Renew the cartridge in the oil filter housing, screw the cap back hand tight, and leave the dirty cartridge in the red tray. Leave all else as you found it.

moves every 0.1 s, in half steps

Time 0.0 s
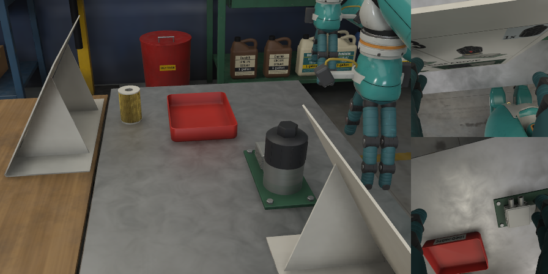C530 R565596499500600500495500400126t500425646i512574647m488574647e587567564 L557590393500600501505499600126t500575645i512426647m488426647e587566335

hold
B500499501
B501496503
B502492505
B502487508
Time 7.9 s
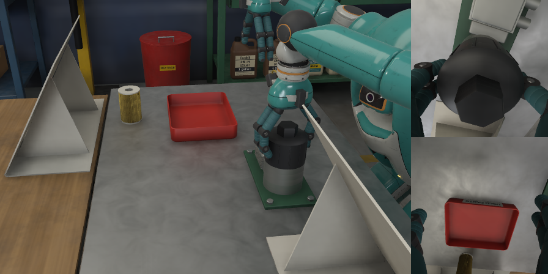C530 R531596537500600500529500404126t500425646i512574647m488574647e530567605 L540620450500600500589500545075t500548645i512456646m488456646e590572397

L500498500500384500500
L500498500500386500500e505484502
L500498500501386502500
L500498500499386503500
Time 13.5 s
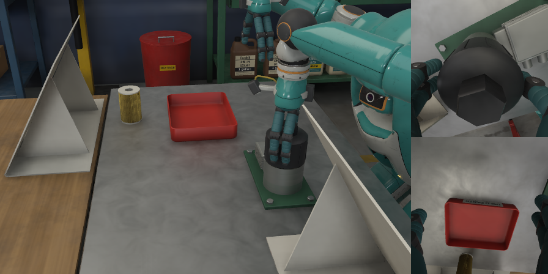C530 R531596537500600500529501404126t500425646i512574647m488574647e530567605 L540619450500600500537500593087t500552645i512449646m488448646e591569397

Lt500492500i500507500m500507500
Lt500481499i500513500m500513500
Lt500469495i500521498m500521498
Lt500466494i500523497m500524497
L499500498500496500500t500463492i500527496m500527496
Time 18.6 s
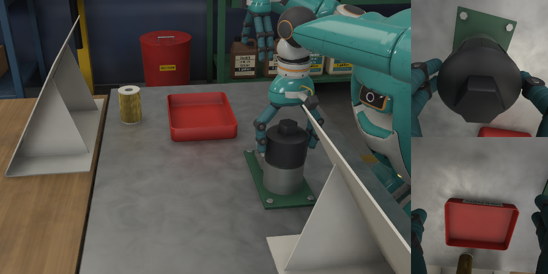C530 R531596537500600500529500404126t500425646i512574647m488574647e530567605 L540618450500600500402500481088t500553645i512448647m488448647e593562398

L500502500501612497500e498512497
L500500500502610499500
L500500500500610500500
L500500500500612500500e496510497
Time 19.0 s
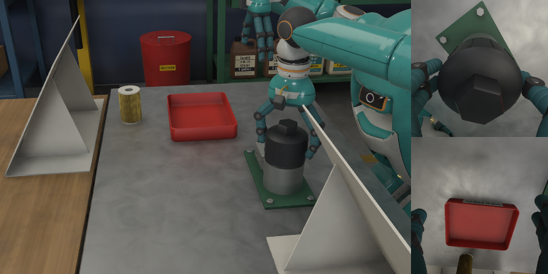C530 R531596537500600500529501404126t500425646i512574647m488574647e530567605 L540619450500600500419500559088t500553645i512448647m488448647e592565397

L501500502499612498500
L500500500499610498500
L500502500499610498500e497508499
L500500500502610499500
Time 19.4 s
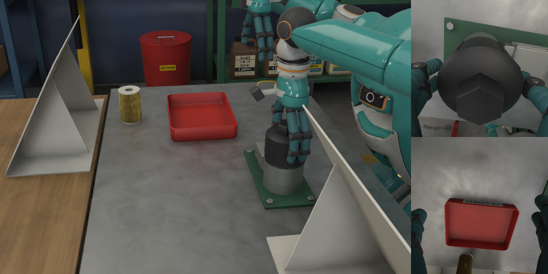C530 R531596537500600501529501404126t500425646i512574647m488574647e530567605 L540619450500600500488500599088t500553645i512448647m488448647e591567397

L500498500502602499500
L500500500500566500500
hold
L500500500500504500500
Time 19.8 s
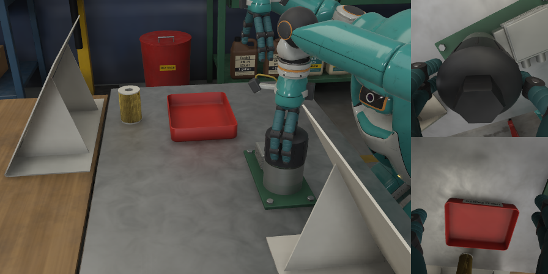C530 R531596537500600500529500404126t500425646i512574647m488574647e530567605 L540619450500600500536500593088t500553645i512448647m488448647e591569397

hold
hold
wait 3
L500502500
hold
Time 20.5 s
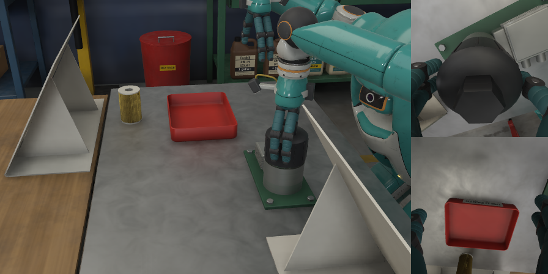C530 R531596537500600500529501404126t500425646i512574647m488574647e530567605 L540619450500600500537500593088t500553645i512448647m488448647e591569397

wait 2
Lt500491500i500508500m500508500
Lt500496500i500502500m500502500
Lt500486500i500510500m500510500
Lt500503500i500505500m500505500
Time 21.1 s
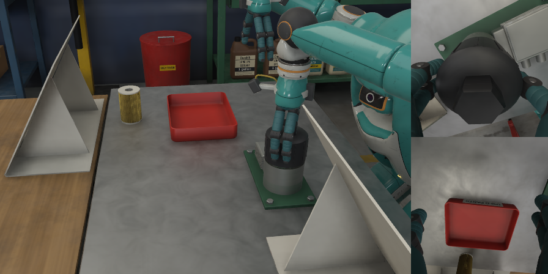C530 R531596537500600500529500404126t500425646i512574647m488574647e530567605 L541619450500600500537500593080t500549645i512452647m488452647e591569397

L500500500500488500500i500500499m500500499
L500500500500466500500t500490500i500509500m500509500
L500500500500438500500t500474497i500519498m500519498
L500498500500412500500t500465494i500527497m500527497e504486503
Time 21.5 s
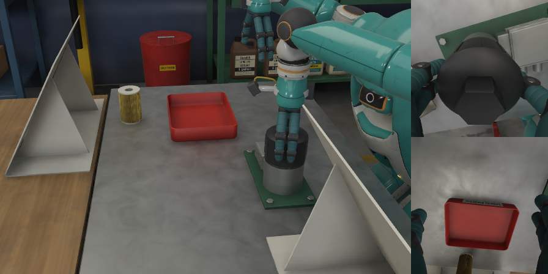C530 R531596537500600501529501404126t500425646i512574647m488574647e530567605 L540619450500600500513500599077t500548646i512454647m488454646e591569397

L500498500498396501500
L500498500499390503500t500464492i500529495m500529495
L500498500501390502500e505488502
L500498500501388502500
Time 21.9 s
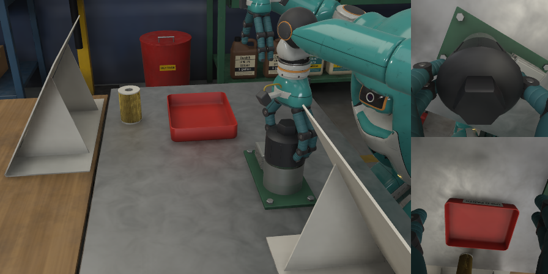C530 R531596537500600501529501404126t500425646i512574647m488574647e530567605 L540619450500600500439500579075t500547645i512455646m488455646e592566397

L500498500501390502500
L500498500499388503500e506482503
L502498499499390503500
L502498499501390502500
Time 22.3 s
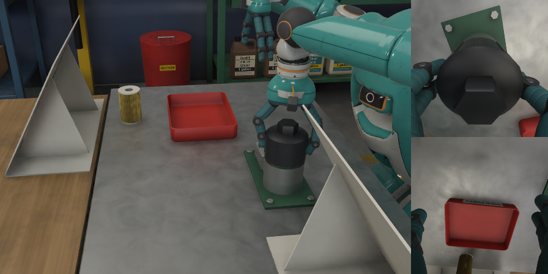C530 R531596537500600500529500404126t500425646i512574647m488574647e530567605 L540619450500600500400500509075t500547645i512455646m488455646e592563398

L501498497501390502500
L502498499499388503500e506484503
L502498499499388503500
L501498497499390503500
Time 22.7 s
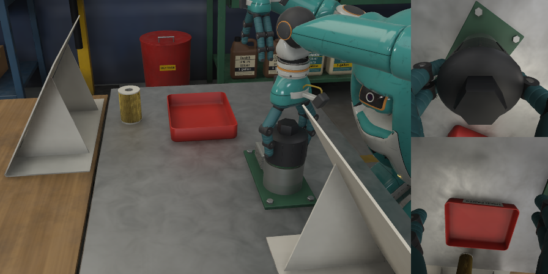C530 R531596537500600500529500404126t500425646i512574647m488574647e530567605 L540619450501600501426501433075t500547645i512455646m488455646e593561399

L501498497499390503500
L502498499497388504500e506482506
L502498499497388502500
L502498499498388501500
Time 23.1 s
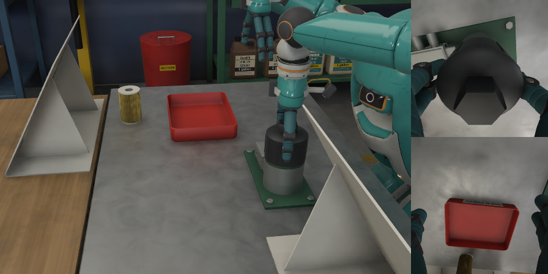C530 R531596537500600501529501404126t500425646i512574647m488574647e530567605 L540619450500600501498501400075t500547645i512455646m488455646e594558400

L502498499498414501500
L502498499496458500500
L502498499496490500500
hold
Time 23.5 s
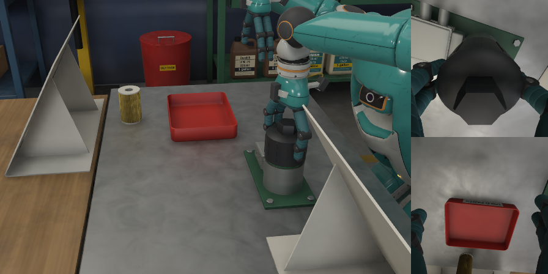C530 R531596537500600500529500404126t500425646i512574647m488574647e530567605 L540619450500600501536501407075t500547645i512455646m488455646e595557400

hold
R502502492498520501500t500508500i500492500m500492500e508484507 Lt500482498i500515499m500515499
R503502485494540501500t500512500i500488500m500488500 Lt500501500i500501500m500501500
R505502476490558503500t500511500i500489500m500489500 Lt500502500i500499500m500499500
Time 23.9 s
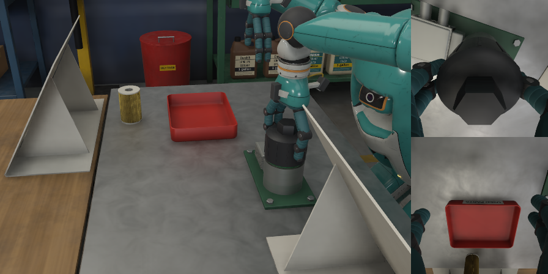C530 R532596535499600499515499401118t500432646i512567647m488567647e532564606 L540619450499600501536501407077t500548645i512454646m488454646e595557400

R505504472489570501500t500509499i500490499m500490499e505486502 L502498499497506499500t500503500i500498500m500498500
R504506470487576501500t500507500i500489500m500489500 L502500499499524498500t500503500i500497500m500497500
R504504470486576499500t500506500i500489500m500489500 L502500499499548498500t500505500i500495500m500495500
R507504471486574496500t500506500i500490500m500490500 L500500500499578498500t500503500m500495500e497504499
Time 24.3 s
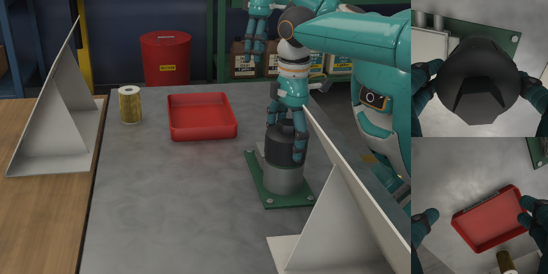C530 R532597529496600491462490408095t500442646i512554647m488554647e532562605 L541618450500600500519500402084t500551645i512450646m488450646e594558400

R507504471486574496500t500507500i500496500m500496500 L498500501499600498500i500497500m500497500
R504506470484576495500t500507500i500496500m500496500 L501500502499612498500i500499500m500499500
R504506470483574494500t500499500 L500502500502612499500e498510497
R507504471483574491500t500509500i500488499m500488499 L500500500502612499500
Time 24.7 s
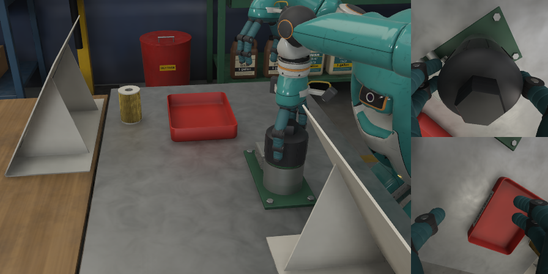C530 R533599522492598484419484443083t500448646i512548647m488548647e532560604 L541618450500600500445500417088t500553645i512448646m488448646e594560399

R507504471483574491500t500503500i500499500m500499500 L500500500500614500500
R504506470482574489500t500505500i500497500m500497500 L500500500499614498500
R504506470480574488500t500500499i500505500m500505500 L500500500499614498500
R504506470479574487500 L500500500499614498500e497506499
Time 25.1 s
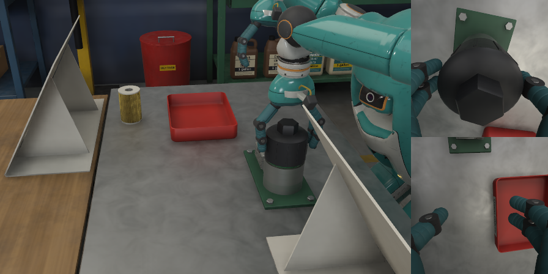C530 R534600516488596476401487496074t500452646i512544647m488544647e532559602 L541618450500600500401500486088t500553645i512448646m488448646e593563398

R505504472481570486500 L500500500500614500500
R505504476482562485500 L500500500502614499500
R504504482486548487500 L500502500501614497500
R500502488492526493500 L498500501499614498500e495512498
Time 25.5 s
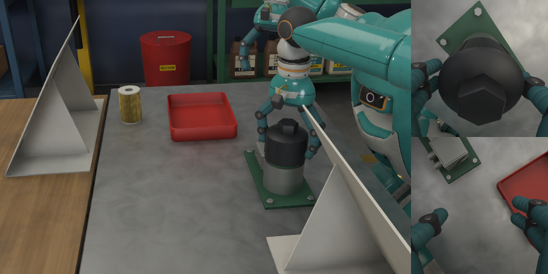C530 R535601510486594470409499541077t500452645i512547646m488547646e532558601 L541618450500600500424500564088t500553645i512448646m488448646e592566398

L498500501500614500500
L500500500500614500500e499506498
L503500501500614500500
L500500500499612498500
